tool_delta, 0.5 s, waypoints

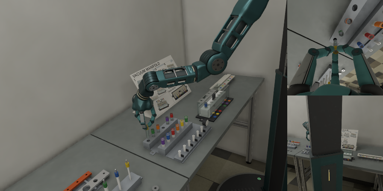R -71 548 873, -1 100 0, 77 1 -64, 10, tips 0 -11 152, 12 7 152, -12 7 152. Base. Camera 674, -6 41 91, 99 15 0

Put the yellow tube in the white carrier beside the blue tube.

R563517446499500527490t500510494i486492491m515491490 B500500500
